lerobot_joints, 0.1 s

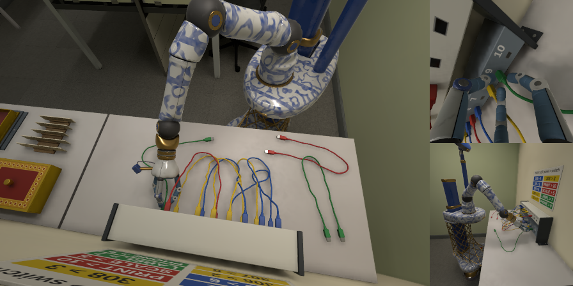R joints 31 54 19 91 100 26 38, 736 -64 887, 76 36 -55, -50 -23 -84, 24, tips 0 -20 147, 18 10 147, -18 10 147. Torso joints 526. Base. Camera 706 168 1566, -32 -28 -90, -56 83 -5
{"j1.pos": 31.3, "j2.pos": 54.1, "j3.pos": 19.4, "j4.pos": 91.4, "j5.pos": 100.1, "j6.pos": 25.5, "j7.pos": 38.0, "grip.pos": 17, "thumb_x.pos": 0.0, "thumb_y.pos": -19.6, "thumb_z.pos": 146.6, "index_x.pos": 17.6, "index_y.pos": 10.4, "index_z.pos": 146.9, "middle_x.pos": -17.5, "middle_y.pos": 9.8, "middle_z.pos": 146.9, "t1.pos": 526.0, "forward.pos": 0.0, "left.pos": 0.0, "turn_left.pos": 0.0}

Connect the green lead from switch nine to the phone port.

{"j1.pos": 33.5, "j2.pos": 50.8, "j3.pos": 19.1, "j4.pos": 95.2, "j5.pos": 97.6, "j6.pos": 27.6, "j7.pos": 39.1, "grip.pos": 17, "thumb_x.pos": 0.0, "thumb_y.pos": -19.5, "thumb_z.pos": 146.4, "index_x.pos": 17.4, "index_y.pos": 10.4, "index_z.pos": 146.9, "middle_x.pos": -17.5, "middle_y.pos": 9.6, "middle_z.pos": 146.9, "t1.pos": 526.1, "forward.pos": 0.0, "left.pos": 0.0, "turn_left.pos": 0.0}
